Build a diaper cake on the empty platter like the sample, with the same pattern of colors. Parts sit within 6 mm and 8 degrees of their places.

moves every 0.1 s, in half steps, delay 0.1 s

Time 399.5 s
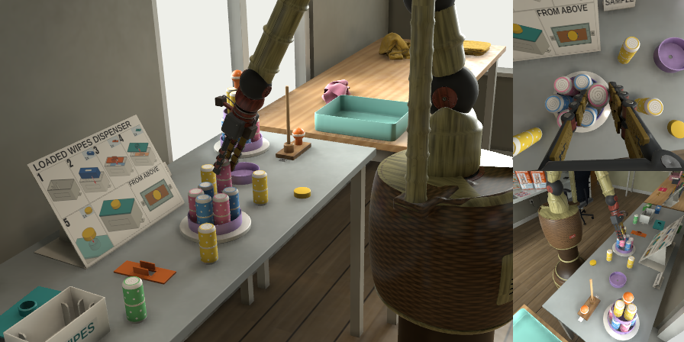C523 R470683691463589527559500581038e550534650

R502518498500500500500
hold
R502498498
hold
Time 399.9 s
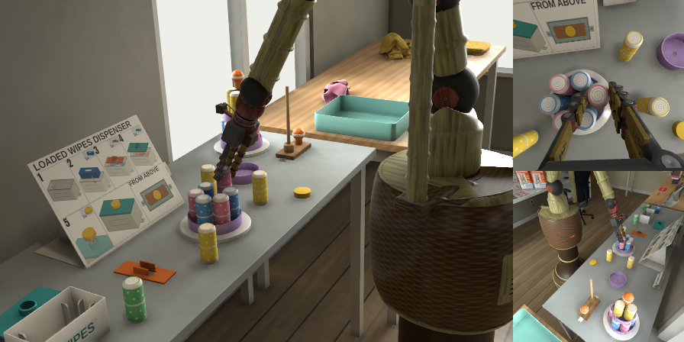C523 R470686691463589527559500581038e549537650

hold
hold
R498512492
R493528486
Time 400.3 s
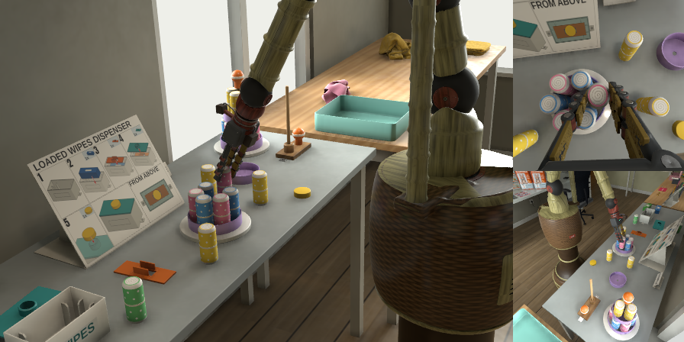C523 R470686691463589527559500581038e549537650

R495540486502500502500
R500538494
R506530498
R504520500
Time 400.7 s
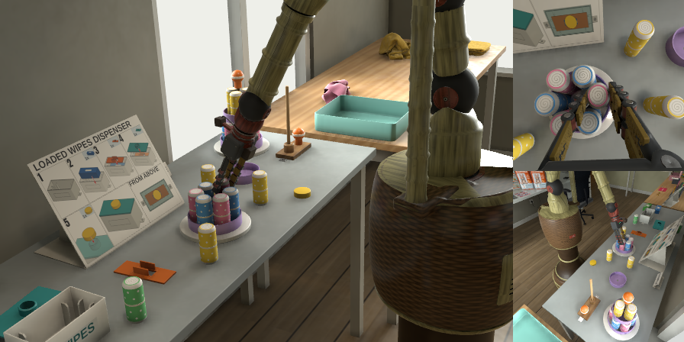C523 R469695689463589527559500581038e549546648

R502510500
hold
hold
R504498500500500500511
hold
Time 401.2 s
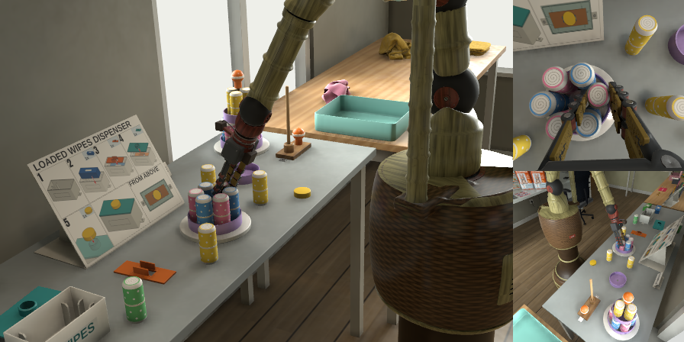C523 R468697689463589527559500581038e549548648

hold
hold
hold
hold
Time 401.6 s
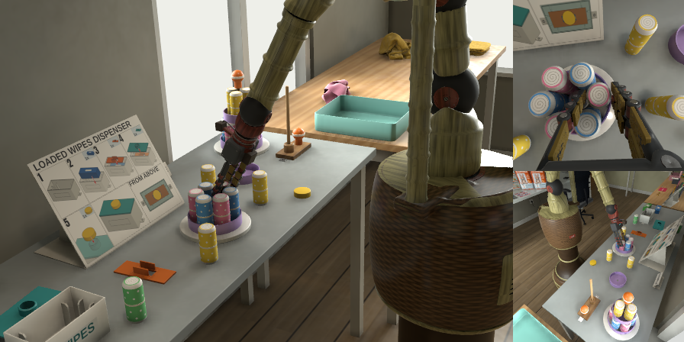C523 R469697689463589527559500581049e548548648

R504492498
R502468498
R504440504
R513428521
